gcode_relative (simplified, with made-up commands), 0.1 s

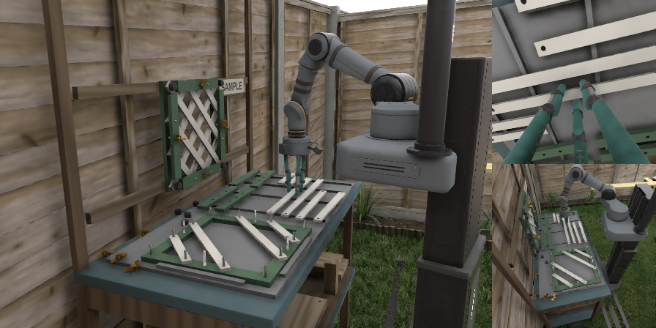R 478 -211 36, 0 0 -100, -67 74 0, 35. Base. Camera -268 1095 476, 58 -78 -22, -80 -60 -1

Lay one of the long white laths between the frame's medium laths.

G91 G1 X-0.3 Y-0.1 Z11.4 A0.0 B0.0 C0.0 S0.2
